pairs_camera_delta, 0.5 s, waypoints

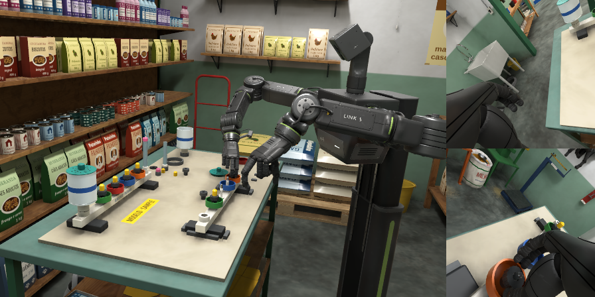R 39 90 1477, -5 96 28, 3 28 -96, 35, tips 12 15 104, 20 63 106, 5 63 105, -8 34 55, -17 33 50. L 92 81 941, -5 96 28, 91 -7 42, 69, tips 13 2 105, 20 -80 105, 5 -80 105, -8 -33 55, -18 -33 50. Base. Camera 598, 5 -96 -28

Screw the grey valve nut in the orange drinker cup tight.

R: position x=-1 y=+1 z=+1 rotation rx=-0.6 ry=+0.4 rz=+0.2 grip=-12 thumb thumb_x=+1 thumb_y=+2 thumb_z=+0 index index_x=+0 index_y=-11 index_z=+0 middle middle_x=+1 middle_y=-8 middle_z=+0 ring ring_x=+0 ring_y=+0 ring_z=+0 little little_x=+0 little_y=+0 little_z=+0 | L: position x=+0 y=+0 z=+0 grip=-1 thumb thumb_x=+0 thumb_y=-1 thumb_z=+0 index index_x=+0 index_y=+0 index_z=+0 middle middle_x=+0 middle_y=+0 middle_z=+0 ring ring_x=+0 ring_y=-1 ring_z=-1 little little_x=+0 little_y=+0 little_z=+0 | base forward=+0 left=+0 turn_left=+0.0
